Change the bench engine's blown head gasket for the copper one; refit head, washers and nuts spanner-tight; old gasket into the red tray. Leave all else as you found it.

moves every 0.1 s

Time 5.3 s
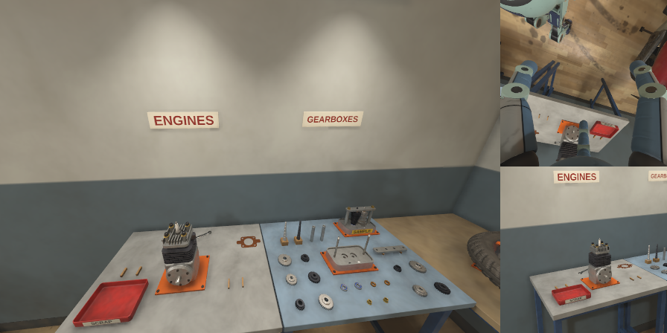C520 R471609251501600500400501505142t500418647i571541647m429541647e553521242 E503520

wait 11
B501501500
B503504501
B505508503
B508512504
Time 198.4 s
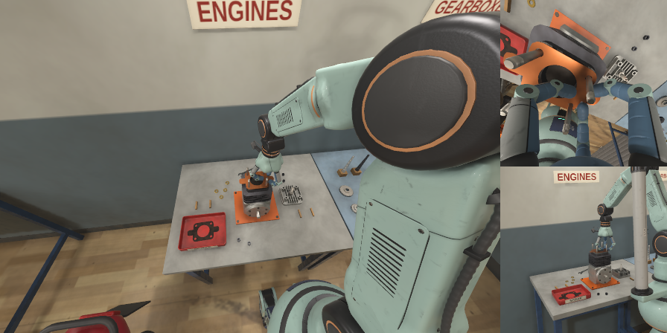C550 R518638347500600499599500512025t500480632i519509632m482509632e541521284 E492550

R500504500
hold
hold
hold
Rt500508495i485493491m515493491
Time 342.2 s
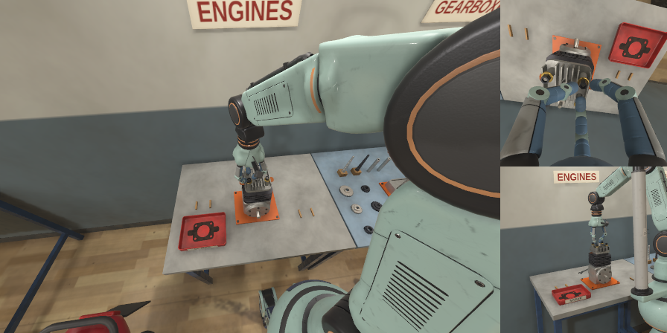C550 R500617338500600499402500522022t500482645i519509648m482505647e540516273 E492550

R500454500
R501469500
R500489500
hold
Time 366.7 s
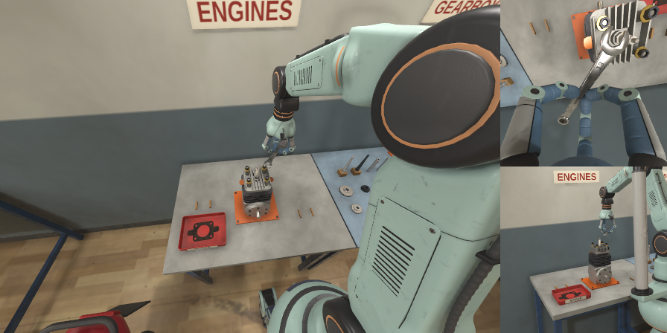C550 R526614362499600502416498554007t500485635i507508634m494508634e545520283 E492550

R505520496
R501518500498500497500
R500514501497500496500
R499507501497500497500
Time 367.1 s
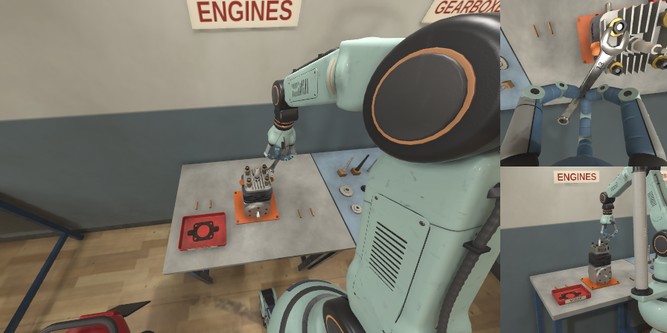C550 R528622361502600499415502553007t500485635i507508634m494507634e545521286 E492550

hold
hold
hold
R500503501500502500500
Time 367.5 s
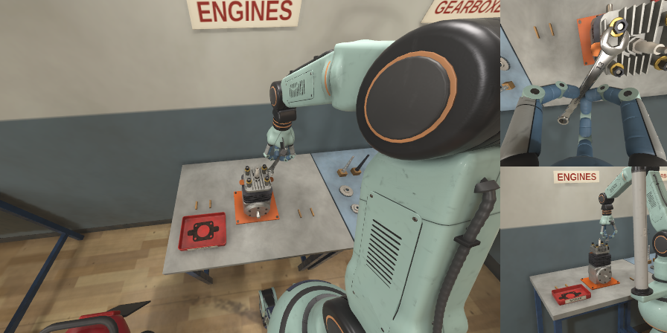C550 R528622362503600498415504553007t500485635i507508634m494507634e544522287 E492550

R500506503500503500500
R500508504
R500507502
R500504499
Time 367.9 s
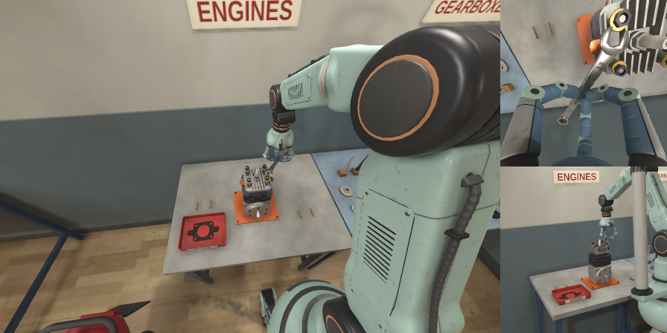C550 R528625363503600497417504555007t500485635i507508634m494507634e544523289 E492550

R500502497
hold
R499500499
hold
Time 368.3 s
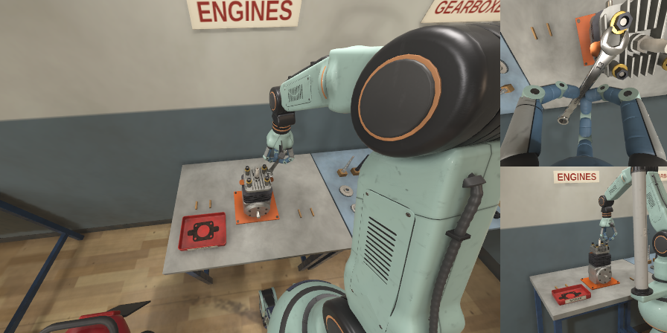C550 R528626362503600497417504555007t500485635i507508634m494507634e544523289 E492550

hold
R500499499
R499499498500501500500
R499499498
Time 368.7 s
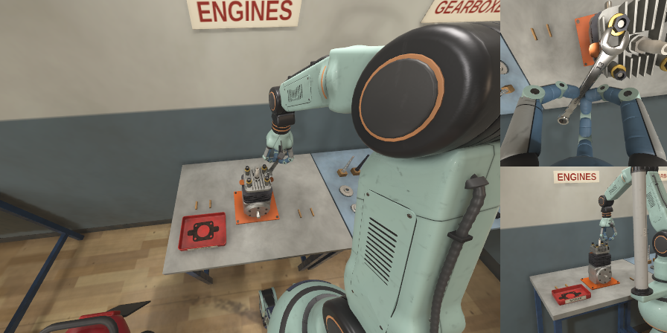C550 R527626361503600498417504556007t500485635i507508634m494507634e544523288 E492550

R499500497
R499500497
R499500497
R499500496
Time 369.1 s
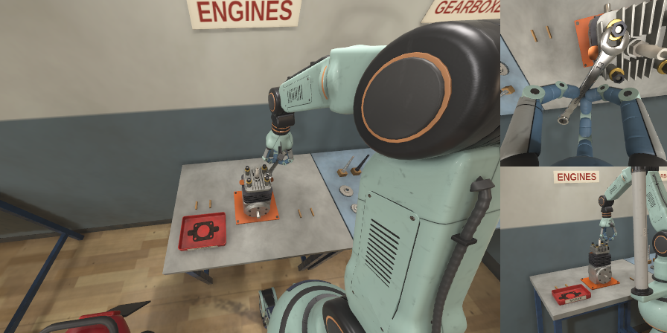C550 R527626360503600498417504556007t500485635i507508634m494507634e544522288 E492550

R499500495
R499499496
R499499497
R499500498
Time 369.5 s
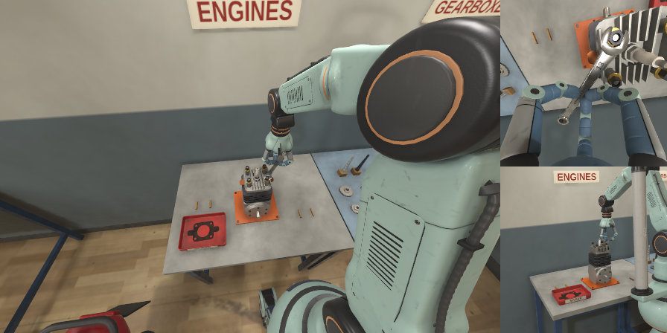C550 R526626358503600497417504556007t500485635i507508634m494507634e544522286 E492550

hold
hold
R503500498500505500500
R506500496500510499500
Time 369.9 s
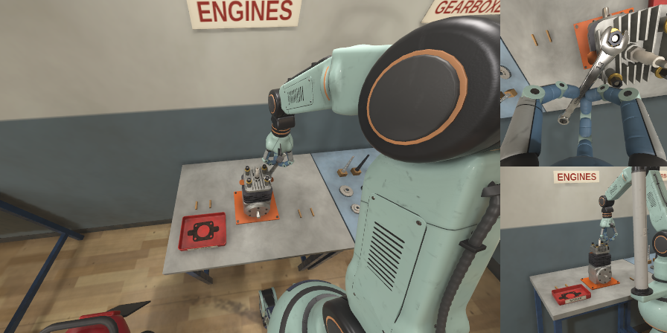C550 R527626358503600497420504560007t500485635i507508634m494508634e544521286 E492550

R508500495499511499500
R508500494499512499500
R508500493499514500500
R509500492499515500500
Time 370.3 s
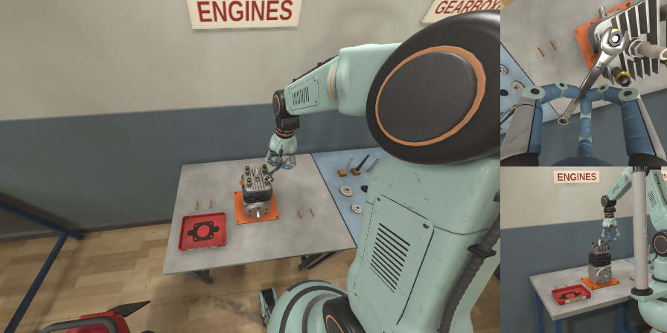C550 R531626355503600495433506574007t500485635i507508634m494508634e545521285 E492550

R509500490499516500500
R509499490500516500500
R508499489500517500500
R507500488499516500500
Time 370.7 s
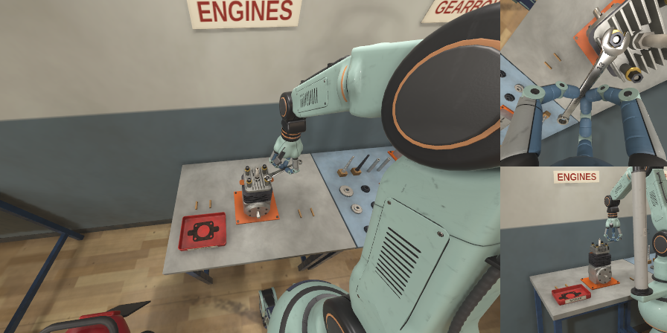C550 R534626351503600494453506588007t500485635i507508634m494508634e547519282 E492550

R507500488499516500500
R506500487499517500500
R505500487500516500500
R504500487500515500500
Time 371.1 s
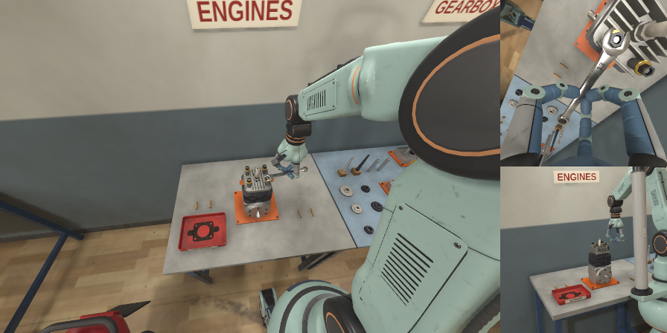C550 R536626346501600494476507597008t500485635i507508634m494508634e548517278 E492550

R503499490499510500500
hold
hold
hold
Rt500497500i497495497m503495497
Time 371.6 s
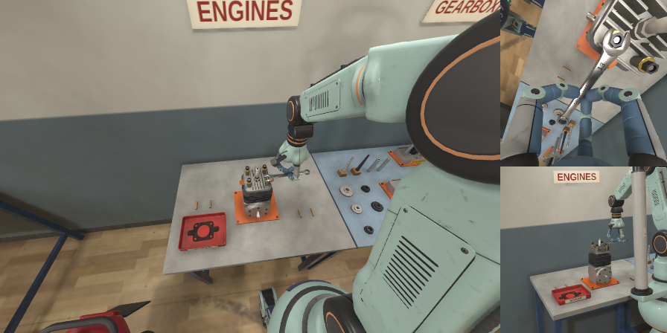C550 R537626345501600493482507598008t500486635i507509634m494508634e548517277 E492550

hold
Rt500497500
R500500498t500496500
Rt500496501
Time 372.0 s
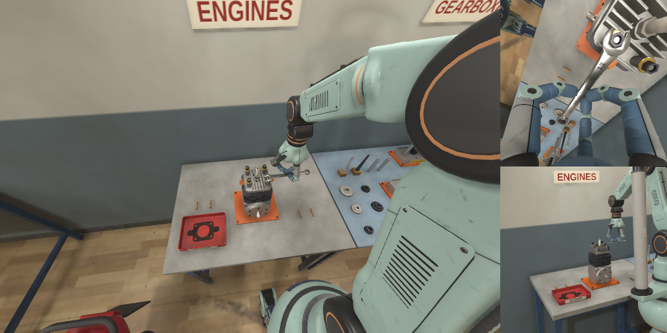C550 R537626345501600493482507598010t500482635i507508634m494508634e548517277 E492550

Ri498497498m502497498
hold
hold
hold
R501500492500507500500t500498503
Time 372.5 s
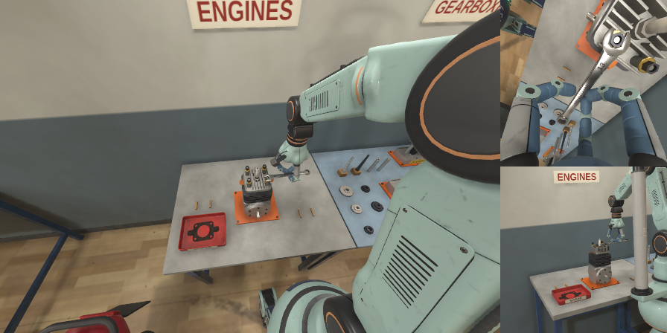C550 R537626345501600493483507598012t500479636i507508634m494508634e548517277 E492550

R502500485500515501500
R502499482500518501500
R500499482500519500500t500499501
R499500481500519500500
